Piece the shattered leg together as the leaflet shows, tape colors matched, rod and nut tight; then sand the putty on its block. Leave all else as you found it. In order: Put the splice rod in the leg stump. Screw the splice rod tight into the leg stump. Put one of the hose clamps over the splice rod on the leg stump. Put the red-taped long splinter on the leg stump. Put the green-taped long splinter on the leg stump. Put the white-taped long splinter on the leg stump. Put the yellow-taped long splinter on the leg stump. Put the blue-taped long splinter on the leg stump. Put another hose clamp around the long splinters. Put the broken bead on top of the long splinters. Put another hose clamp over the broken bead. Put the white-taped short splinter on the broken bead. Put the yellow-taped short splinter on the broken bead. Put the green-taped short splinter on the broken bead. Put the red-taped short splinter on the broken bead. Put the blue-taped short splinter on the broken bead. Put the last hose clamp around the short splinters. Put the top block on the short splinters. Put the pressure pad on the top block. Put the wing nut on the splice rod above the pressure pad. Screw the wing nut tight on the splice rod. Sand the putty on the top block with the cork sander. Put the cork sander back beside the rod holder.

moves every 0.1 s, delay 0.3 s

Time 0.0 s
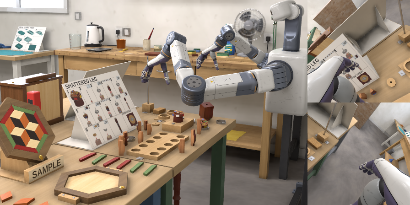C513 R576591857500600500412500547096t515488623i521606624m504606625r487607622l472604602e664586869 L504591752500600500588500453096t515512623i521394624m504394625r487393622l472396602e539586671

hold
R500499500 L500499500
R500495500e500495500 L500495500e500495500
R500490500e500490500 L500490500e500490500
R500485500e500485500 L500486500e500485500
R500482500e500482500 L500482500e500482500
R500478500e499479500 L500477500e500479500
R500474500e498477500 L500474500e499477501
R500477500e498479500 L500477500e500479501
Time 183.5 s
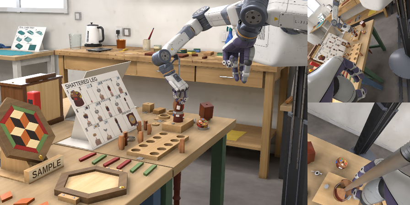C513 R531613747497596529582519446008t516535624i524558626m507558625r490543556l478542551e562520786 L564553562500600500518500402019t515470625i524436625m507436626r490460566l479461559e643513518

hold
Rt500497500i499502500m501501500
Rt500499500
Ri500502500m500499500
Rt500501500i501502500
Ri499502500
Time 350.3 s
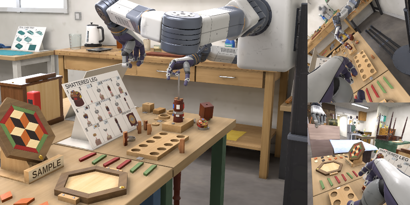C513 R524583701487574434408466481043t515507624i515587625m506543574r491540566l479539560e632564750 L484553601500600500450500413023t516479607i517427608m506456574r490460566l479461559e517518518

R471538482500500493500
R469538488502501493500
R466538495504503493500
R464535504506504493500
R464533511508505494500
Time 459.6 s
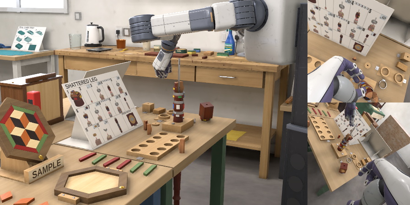C513 R623553789500600500400500495043t515507624i515587626m506544574r490540566l478539559e724501764 L514579744537568563575438522015t515468624i524438626m506438626r490460566l479461559e491523642

L488496486504473483500
L488496485503473483500
L487495484503473484500
L488496483502473484500
L489496483502473484500e502497482
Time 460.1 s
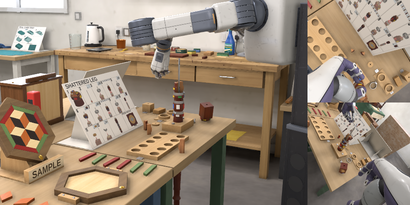C513 R623553789500600500400500495043t515507624i515587626m506544574r490540566l478539559e724501764 L508576738519554582536418545015t515468624i524438626m506438626r490460566l479461559e491526632

L489496482502472483500e502495481
L489496481502472483500
L489496481501473484500
L490495480501473484500
L491496479501472483500
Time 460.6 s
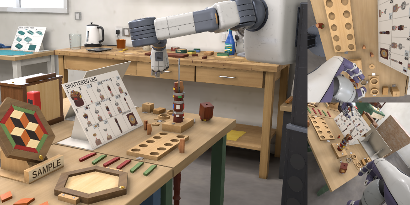C513 R623553789500600500400500495043t515507624i515587626m506544574r490540566l478539559e724501764 L500574729491549587486413548015t515468624i524438626m506438626r490460566l479461559e492525622

L492496479501473484500
L493496479500473484500
L494495479500473484500
L495495479500472483500
L496494479500472483500
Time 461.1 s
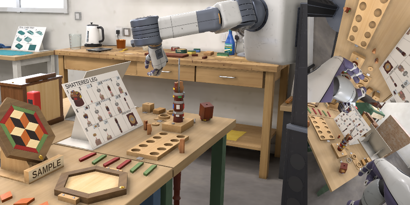C513 R623553789500600500400500495043t515507624i515587626m506544574r490540566l478539559e724501764 L494572718465554577442423528015t515468624i524438626m506438626r490460566l479461559e494523611

L497494479500473483500
L498493479500473484500
L499493479499473483500
L500492479499473483500
L500492480499473483500
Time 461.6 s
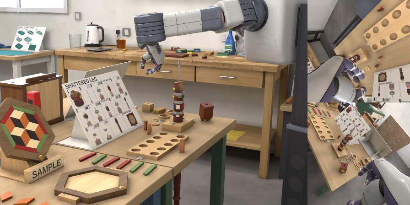C513 R623553789500600500400500495043t515507624i515587626m506544574r490540566l478539559e724501764 L492569705449569552416447488015t515468624i524438626m506438626r490460566l479461559e498519599

L502491480499473483500
L503490481499473483500
L504489482499473482500
L504489483499473482500
L505488483499473483500
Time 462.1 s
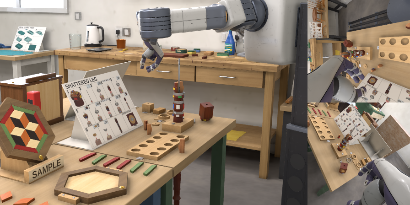C513 R623553789500600500400500495043t515507624i515587626m506544574r490540566l478539559e724501764 L492565694453583529418470451015t515468624i524438626m506438626r490460566l479461559e501516592

L506487484499473483500
L506487486499475483500
L506487488499476483500
L506488490499479486500
L505489492499482488500
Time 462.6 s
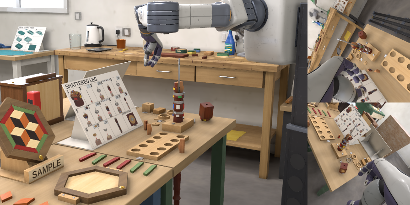C513 R623553789500600500400500495043t515507624i515587626m506544574r490540566l478539559e724501764 L496560685472596508445492417015t515468624i524438626m506438626r490460566l479461559e507511583

L504491494499485490500
L504492495499488491500
L503494496499491493500
L502496497499493495500
L501498498500496497500
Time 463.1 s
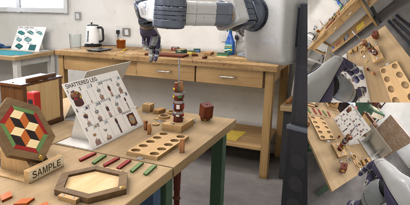C513 R623553789500600500400500495043t515507624i515587626m506544574r490540566l478539559e724501764 L499554680494600501475499403015t515468624i524438626m506438626r490460566l479461559e511507578

hold
L500500500
hold
hold
B501498500
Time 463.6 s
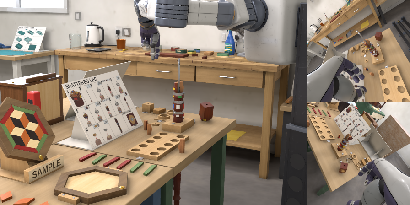C513 R623553789500600500400500495043t515507624i515587626m506544574r490540566l478539559e724501764 L500553679500600500483500401015t515468624i524438626m506438626r490460566l479461559e513506576

B504490500
B508479500
B512468500
B515459500
B518451500
B520446500
B521442500
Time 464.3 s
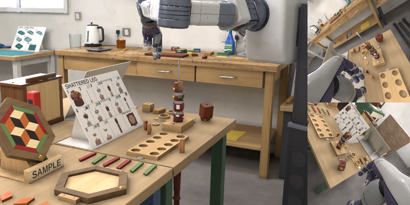C513 R627552796500600501400500495043t515507624i515587626m506544574r490540566l478539559e728501772 L504553686500600501483501401015t515468624i524438626m506438626r490460566l479461559e517506584

B522440500
B522441500
B521444500
B519447500
B516454500
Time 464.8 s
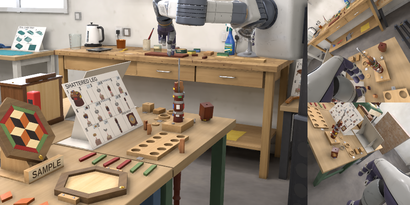C513 R642553825500600500400500495043t515507624i515587626m506544574r490540566l478539559e743501800 L519553715500600500483500401015t515468624i524438626m506438626r490460566l479461559e532506613

B514463500
B511473500
B507483500
B502493500
B500499506
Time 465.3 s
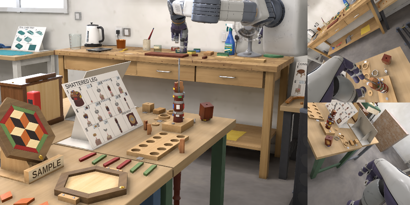C513 R657553852500600500400500495043t515507624i515587626m506544574r490540566l478539559e756501826 L534552741500600500483500401015t515468624i524438626m506438626r490460566l479461559e546506638

B500501517
B500500530
B500500541
B500499551
B500499559
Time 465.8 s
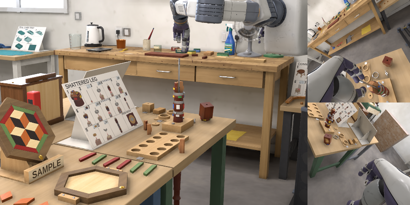C513 R655553855500600500400500492043t515507624i515587626m506544574r490540566l478539559e756501832 L535552742500600500485500401015t515468624i524438626m506438626r490460566l479461559e550506640

B500500566
B500500571
B500500576
B500500576
B500500574
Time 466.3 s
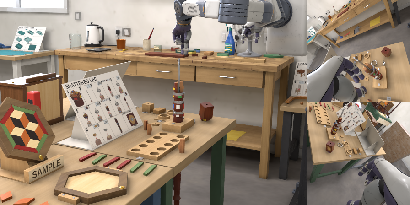C513 R630553851500600500404500472043t515507624i515587626m506544574r490540566l478539559e733501849 L534552716500600500505500400015t515468624i524438626m506438626r490460566l479461559e570506619

B500500570
B500500565
B500500558
B500500550
B500500540
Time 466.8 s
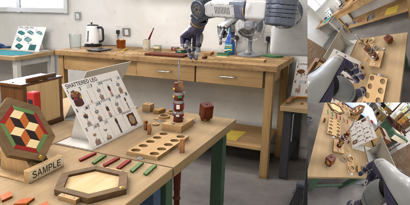C513 R595553836500600500416500446043t515507624i515587626m506544574r490540566l478539559e695502864 L542553680500600500534500406015t515468624i524438626m506438626r490460566l479461559e604506596

B500500527
B500500515
hold
hold
B500500500
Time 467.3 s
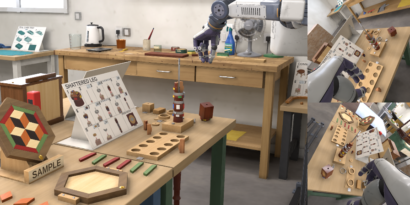C513 R577553822500600500426500432043t515507624i515587626m506544574r490540566l478539559e670501867 L552553659500600501550501413015t515468624i524438626m506438626r490460566l479461559e627506588

hold
L499502500500501500500t500507501i500493500m500493500
L497509501500503499500t500509501i500492500m500491500
L494518502501506499500t500507500m500493500
L490530503501511498500
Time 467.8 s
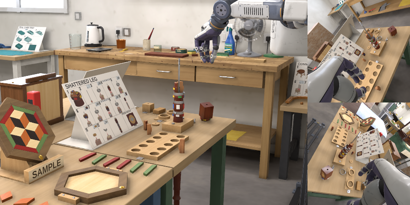C513 R576553822500600500427500432043t515507624i515587626m506544574r490540566l478539559e669501867 L553553658500600500550500414015t515468624i524438626m506438626r490460566l479461559e628506588

L486539505501515497500
L484546506501517496500
L483549506501518496500
L483551506501518497500
L483550506501518497500
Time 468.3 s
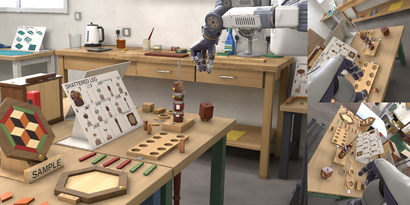C513 R576553822500600500427500432043t515507624i515587626m506544574r490540566l478539559e669501867 L549564659503600501537500407032t515476624i524430626m506430626r490460566l479461559e620511589

L483549506500519496500
L483550507499519496500
L483549507499518497500
L483549507499518497500e466527532
L485545506499517497500e467523534
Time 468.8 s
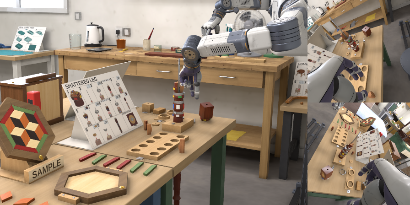C513 R576553821500600500427500432043t515507624i515587626m506544574r490540566l478539559e669501867 L540590662511599501504500400032t515476624i524430626m506430626r490460566l479461559e601526597

L486539506499515497500
L489533504499513498500
L492530503499510499500
L495524502499506500500
L497520501
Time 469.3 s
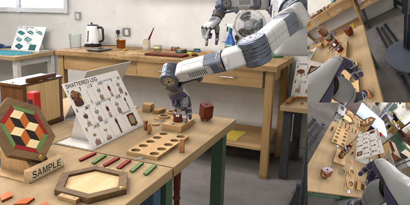C513 R576553821500600500427500432043t515507624i515587626m506544574r490540566l478539559e669501867 L532614666517598496474500403032t515476624i524430626m506429626r490460566l479461559e583540614

L499513500
L500509500
hold
hold
L500500500
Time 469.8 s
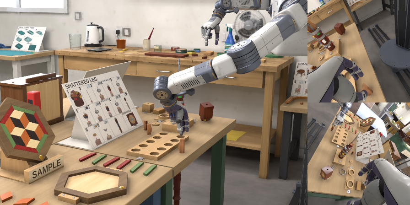C513 R576553821500600500427500432043t515507624i515587626m506544574r490540566l478539559e669501867 L530626667518598493464500407032t515476624i524430626m506429626r490460566l479461559e578546624

hold
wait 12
L500505500500498499500t500499500i500502499m500502499
L499510499500497499500
L499512499500497500500i500501500m500502500
L499510500t500499500
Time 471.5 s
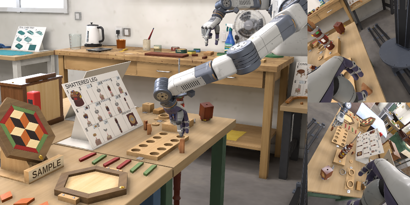C513 R576553821500600500427500432043t515507624i515587626m506544574r490540566l478539559e669501867 L530627667517598493465500406032t515476624i524430626m506430626r490460566l479461559e578546624

L500508501
L501507500
L500507500
L500506500500499500500
L500504500
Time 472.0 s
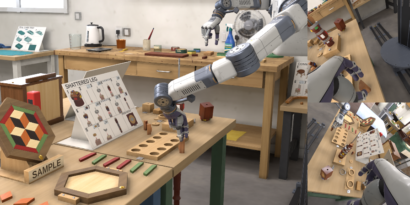C513 R576553821500600500427500432043t515507624i515587626m506544574r490540566l478539559e669501867 L530632667518598494468500405028t515475624i524431626m506432625r490460566l479461559e578549626

hold
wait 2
Lt500496500i500506500m500505500
hold
Lt500496500i500506500m500505500
Lt500496500i500506500m500505500
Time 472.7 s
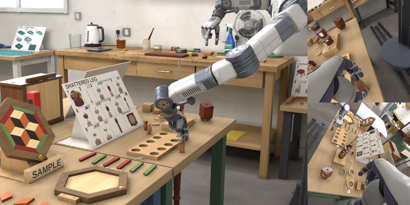C513 R576553821500600500427500432043t515507624i515587626m506544574r490540566l478539559e669501867 L530634666518598494469500405028t515475624i524431626m506432625r490460566l479461559e578550627

Lt500496500i500506500m500505500
Lt500496500i500506500m500505500
Lt500501500i500507500m500501500
Li500507500
Lt500495499i499502499m500503499
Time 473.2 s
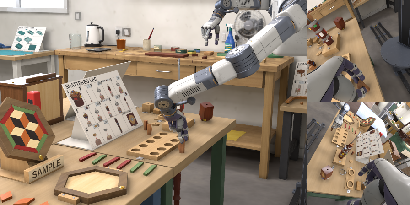C513 R576553821500600500427500432043t515507624i515587626m506544574r490540566l478539559e669501867 L530634666518598494469500405014t515469624i524441626m506440626r490460566l479461559e578550627

Lt500490498i499503498m500505498r500500498l500500498
Lt500492498i499502497m500504498r500500497
L500500500t501492498i500500498l500500497
Lr500500497
Lt501494499m500505498r500500497l501499498
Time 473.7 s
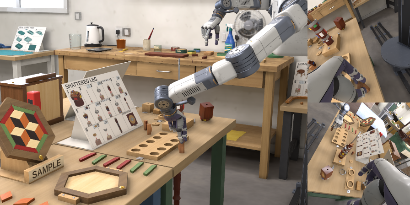C513 R576553821500600500427500432043t515507624i515587626m506544574r490540566l478539559e669501867 L530634666518598494469500405009t514469625i524448626m506442626r490460565l479461558e578550627

Li499502499r500500497l501499498
L500499500
L500495500r500499498l500499498
L500491500m500506498
L500490500t501493498
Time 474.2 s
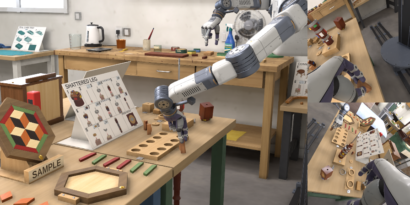C513 R576553821500600500427500432043t515507624i515587626m506544574r490540566l478539559e669501867 L530634666518598494469500405009t515468624i524446625m506441626r490460561l479460555e578550627

L500492500r499499499l500500499
L500495500
Lt500493498m499506497r499499498
hold
Lm499507497r500499499l500500499
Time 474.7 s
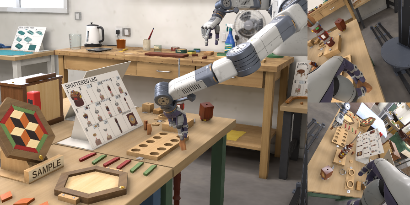C513 R576553821500600500427500432043t515507624i515587626m506544574r490540566l478539559e669501867 L530631667518598494469500405009t515468624i524446625m507441626r490459559l479459553e578548625

hold
Lt500492498i500502500
hold
Lr500500499
hold
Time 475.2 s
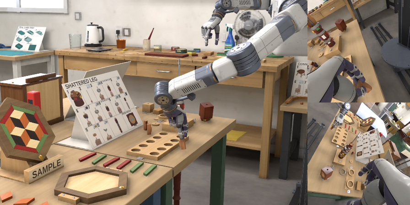C513 R576553821500600500427500432043t515507624i515587626m506544574r490540566l478539559e669501867 L530630666518598494469500405009t515468624i524446625m506441626r490457557l478459552e578548625

hold
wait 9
L500497500500505500500
L500493501499511500500
L500488504499517501500
L500485508499522501500
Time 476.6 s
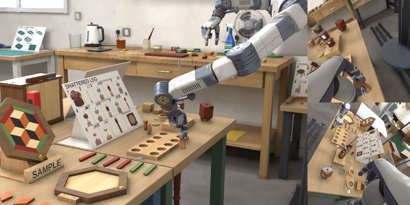C513 R576553821500600500427500432043t515507624i515587626m506544574r490540566l478539559e669501867 L530630666518598494469500405009t515467624i524446625m505441626r490458556l478459551e578548625

L500486512499525501500
L500487516498526501500
L500489517498526501500
L500489518499526501500t499492498m500507497r500499499l500499499
L500490519499525501500
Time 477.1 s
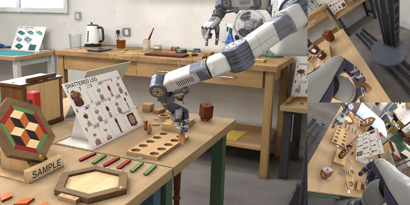C513 R576553821500600500427500432043t515507624i515587626m506544574r490540566l478539559e669501867 L530624669513598488441498420009t515467624i524446625m505441626r490458556l478459551e573545630

L500489519499526502500
L501490519499526502500
L500490519500526501500
L500490519500525501500t499494498i499501499m500505497r500500501l501501501
L500490518500526502500r500501502l501501502
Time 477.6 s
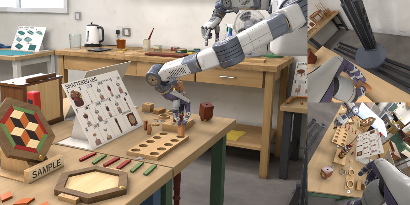C513 R576553821500600500427500432043t515507624i515587626m506544574r490540566l478539559e669501867 L529619678503598482411495455008t515467624i524446625m505441626r490457556l478458550e567543639

L501490518500526502500
L500490518500525502500
L500490518500525501500
L500490518500526501500
L500490517500526501500
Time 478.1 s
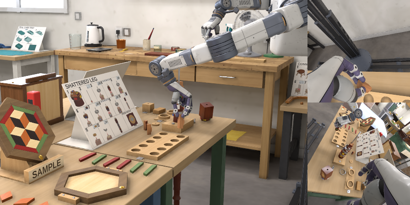C513 R576553821500600500427500432043t515507624i515587626m506544574r490540566l478539559e669501867 L529613689490598483401491505009t514467624i523446625m505441625r490458557l478459552e561539649

L500490518501526502500e492486512
L500490517501525502500e492481510
L500489517501525501500e493483510
L500490517501525501500t501493498m500507497
L499490518502526501500i500502500
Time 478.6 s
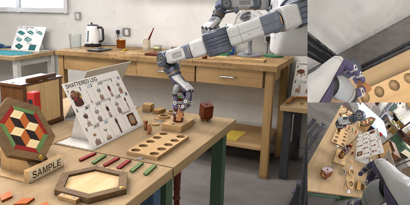C513 R576553821500600500427500432043t515507624i515587626m506544574r490540566l478539559e669501867 L529609697482598490411489545009t514467624i523446625m505441625r490458558l478459552e559535654

L499490518502526501500
L499490517501526500500r500500499
L499490517501526500500l500500499
L499489517502526501500
L499490517502526501500
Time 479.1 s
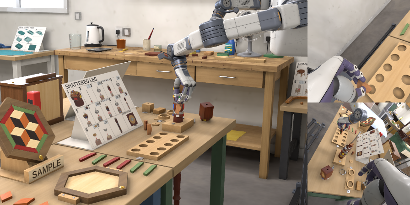C513 R576553821500600500427500432043t515507624i515587626m506544574r490540566l478539559e669502867 L528603707478598502441485580009t515467624i524446625m506441625r490458558l478459552e556528658

L499490517502525500500
L499490517502525500500
L498490517502526500500
L498490517501526500500
L498490518502526499500
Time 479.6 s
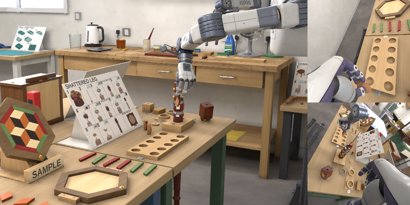C513 R576553821500600500427500432043t515507624i515587626m506544574r490540566l478539559e669502867 L528598716481597515484482597009t515467624i524446625m506441625r490458557l478459551e555522661

L498490518502526499500
L498490518502526499500
L498490518502525500500
L498490518502525499500
L498490517501525499500
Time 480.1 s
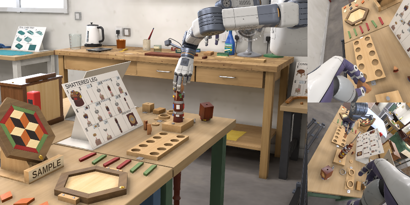C513 R576553821500600500427500432043t515507624i515587626m506544574r490540566l478539559e669502867 L527593726492597524529479593009t515467624i524446625m506441625r490458557l478459551e554517662

L498490517501524499500
L499493515501521499500
L499495513501517499500
L500498512501512499500
L500500513501508500500
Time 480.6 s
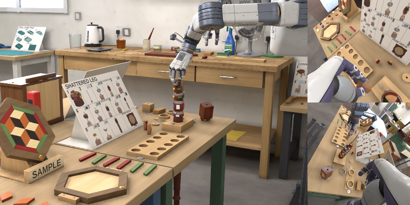C513 R576553821500600500427500432043t515507624i515587626m506544574r490540566l478539559e669502867 L527588735505596527567476571009t515467624i524446625m506441625r490458557l478459551e554512662

L502504514
L503506514500501500500
L502506511
L501504508
hold
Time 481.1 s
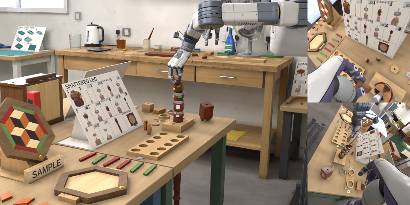C513 R576553821500600500427500432043t515507624i515587626m506544574r490540566l478539559e669502867 L527587742512596527579475555009t515467624i524446625m506441625r490458557l478459551e553512664

L501501501
hold
hold
hold
hold
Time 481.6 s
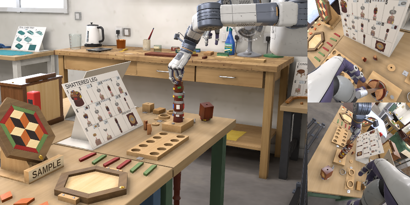C513 R576553821500600500427500432043t515507624i515587626m506544574r490540566l478539559e669502867 L528589746512596527579475556009t515467624i524446625m506441625r490458557l478459551e553513668

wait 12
L501500501501498502500
L502500503501495503500
L502500503501495503500
L501500503
L500501503500499501500
hold
L500501502
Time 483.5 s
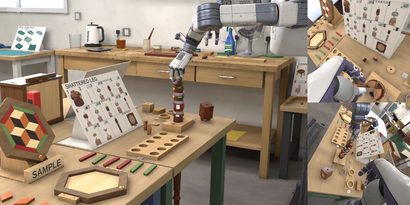C513 R576553821500600500427500432043t515507624i515587626m506544574r490540566l478539559e669502867 L528589746507596528577477559009t515467624i524446625m506441625r490458557l478459551e553514669

hold
L500502501
hold
L500503500
L499503500
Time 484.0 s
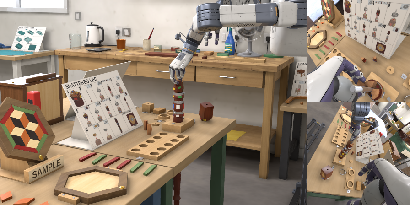C513 R576553821500600500427500432043t515507624i515587626m506544574r490540566l478539559e669502867 L528589748506596528577477560009t515467624i524446625m506441625r490458557l478459551e553514670

L499503500
L500502500
L500502500
L500502500
L500502500
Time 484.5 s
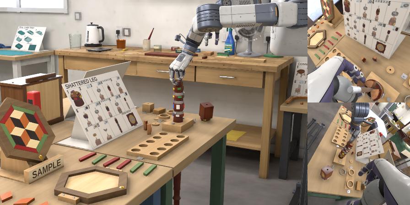C513 R576553821500600500427500432043t515507624i515587626m506544574r490540566l478539559e669502867 L528591748506596528577477560009t515467624i524446625m506441625r490458557l478459551e553515670

hold
L500501500
L500501500
hold
hold
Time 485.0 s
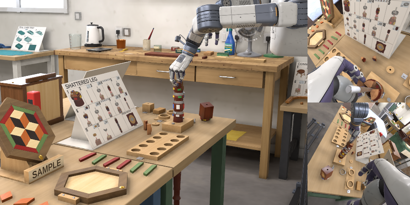C513 R576553821500600500427500432043t515507624i515587626m506544574r490540566l478539559e669502867 L528592748506596528577477560009t515467624i524446625m506441625r490458557l478459551e553515670

Lt499504500i500498500m500498500
hold
Lt499504500
Lt499503500i500498500m501498500
Lt500501500m500499500
